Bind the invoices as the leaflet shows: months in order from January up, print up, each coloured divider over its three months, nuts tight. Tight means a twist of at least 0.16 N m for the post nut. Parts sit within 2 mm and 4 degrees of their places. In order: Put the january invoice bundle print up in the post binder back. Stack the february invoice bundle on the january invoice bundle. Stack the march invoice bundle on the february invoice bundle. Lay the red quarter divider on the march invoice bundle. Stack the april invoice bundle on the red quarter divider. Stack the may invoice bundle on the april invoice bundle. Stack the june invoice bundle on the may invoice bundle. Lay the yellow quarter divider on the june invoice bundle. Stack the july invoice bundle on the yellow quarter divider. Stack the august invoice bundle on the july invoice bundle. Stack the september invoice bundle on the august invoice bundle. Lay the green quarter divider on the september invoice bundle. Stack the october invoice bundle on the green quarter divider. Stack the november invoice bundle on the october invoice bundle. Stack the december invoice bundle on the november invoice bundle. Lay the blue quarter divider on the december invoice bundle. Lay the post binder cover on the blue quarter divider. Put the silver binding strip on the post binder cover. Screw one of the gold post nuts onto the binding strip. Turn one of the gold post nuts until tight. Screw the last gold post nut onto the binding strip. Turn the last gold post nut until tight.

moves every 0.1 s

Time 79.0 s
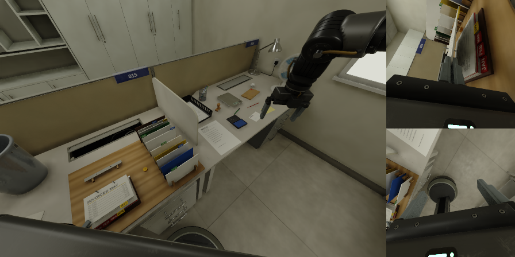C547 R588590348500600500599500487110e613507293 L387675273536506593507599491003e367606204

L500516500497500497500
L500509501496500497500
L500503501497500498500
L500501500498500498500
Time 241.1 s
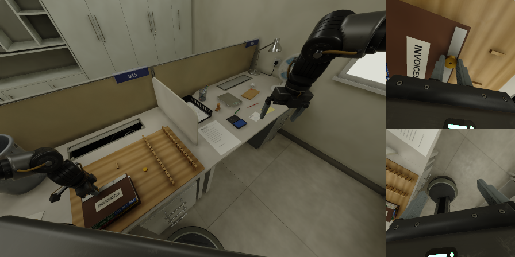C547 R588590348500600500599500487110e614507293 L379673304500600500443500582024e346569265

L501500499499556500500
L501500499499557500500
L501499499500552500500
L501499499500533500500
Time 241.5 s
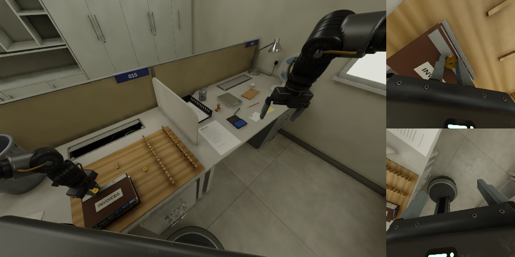C547 R588590348500600500599500487110e614507293 L379673304500600500521500598024e346569265

L501499499499512500500
hold
hold
L501499499500478500511
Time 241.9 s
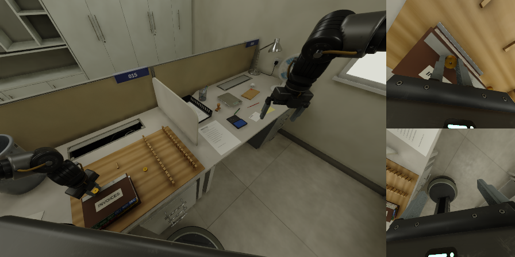C547 R588590348500600500599500487110e614507293 L379673304500600500531500595024e346569265

L501499499500457500500
L501499499500449500500
L501500500500448500500
L500500500500449500500e500498502
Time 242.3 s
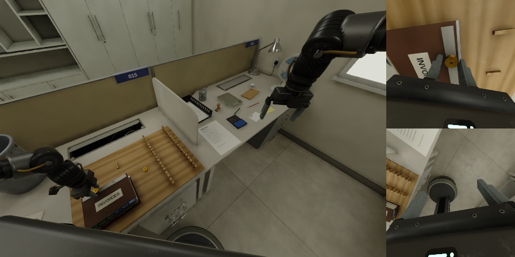C547 R588590348500600500599500487110e613507293 L379673304500600500463500593035e346569265

L499500500500449500500
L500500500500449500500
L500500499500449500500
L500500500500449500500
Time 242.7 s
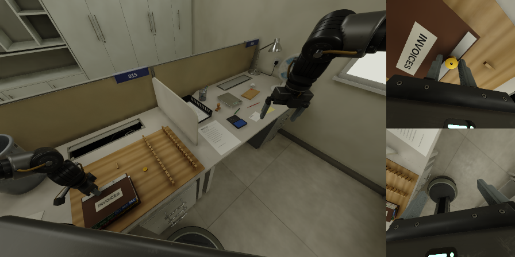C547 R588590348500600500599500487110e613507293 L379673303500600500408500540035e346568265

L500500500500450500500
L500500500500449500500
L500499500500448500500
L500500500500449500500
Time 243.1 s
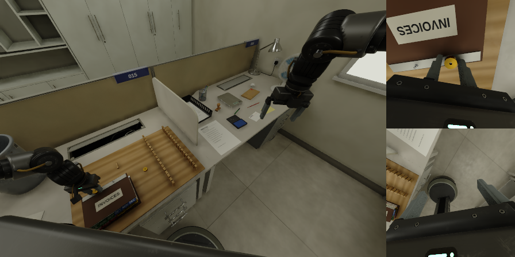C547 R588590348500600500599500487110e613507293 L379673303500600500406500465035e346569265

L500500500500449500500
L500500500500449500500
L500499500500449500500
L500500500500449500500
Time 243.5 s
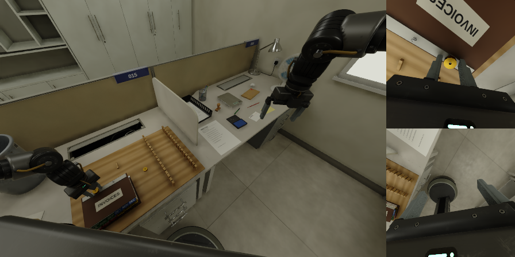C547 R588590348500600500599500487110e613507293 L379673304500600500448500415035e346569265

L500500500500456500465
L501500500500493500500
L501500500500533500500
L500500499499552500500
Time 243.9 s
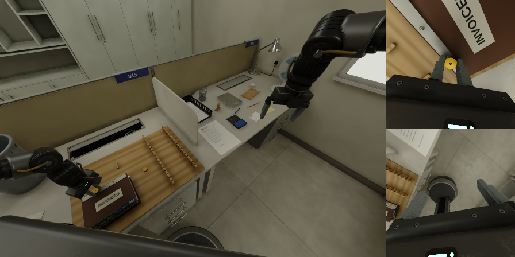C547 R588590348500600500599500487110e614507293 L379673304500600500468500405024e346569265

L500500499500555500500
L500500499500555500500
L500500499500551500500
L500500499500533500500
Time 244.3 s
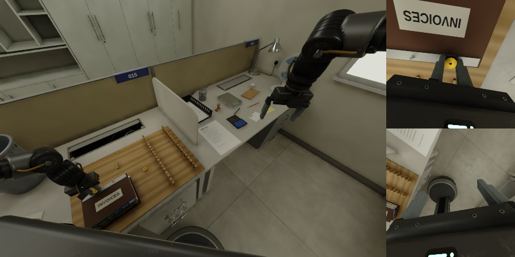C547 R588590348500600500599500487110e613507293 L379673304500600500410500457024e346569265

hold
L501500500500503500500
hold
hold
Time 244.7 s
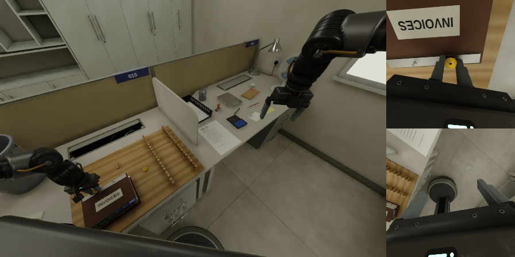C547 R588590348500600500599500487110e614507293 L379673304500600500406500466024e346569265

L501500500500517500500
L501500500500531500500
L500500500500524500500
hold
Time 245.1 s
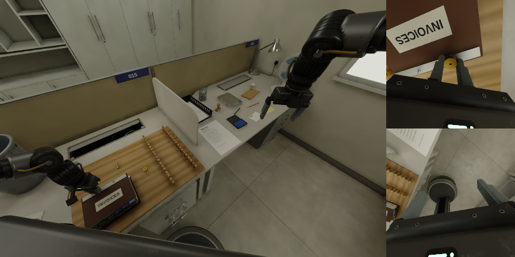C547 R588590348500600500599500487110e614507293 L379673304500600500400500494026e346569265

hold
hold
L501500500500501500518
hold
hold
